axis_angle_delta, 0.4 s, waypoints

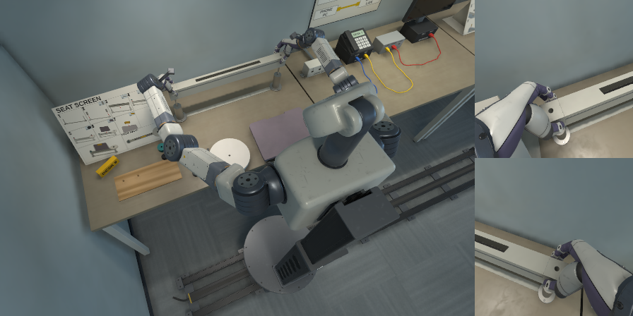R 785 -284 989, 0 44 -90, 100 0 -1, 36, tips 15 20 124, 24 71 125, 7 72 125, -10 43 56, -22 42 51. L 788 282 987, 0 -44 -90, -100 0 0, 36, tips 15 -20 124, 24 -71 125, 7 -71 125, -10 -43 56, -22 -41 51. Base. Camera -175 379 1962, 45 -20 -87, -40 -92 1

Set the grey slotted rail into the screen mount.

right position: -0.2 0.0 -1.3; rotation: 0.26 -0.44 0.86 0.1; gripper: 2.1; thumb: 0.3 2.9 -0.8; index: -0.2 -1.5 -0.3; middle: -0.1 -1.4 -0.5; ring: 0.0 -0.1 0.0; little: 0.0 0.0 0.0
left position: -0.1 0.0 -1.2; rotation: -0.11 -0.89 -0.44 0.4; gripper: 2.1; thumb: 0.3 -3.0 -0.9; index: -0.2 1.5 -0.4; middle: -0.1 1.5 -0.5; ring: 0.0 0.0 0.0; little: 0.0 0.0 0.0
base: 0.0 0.0 0.0
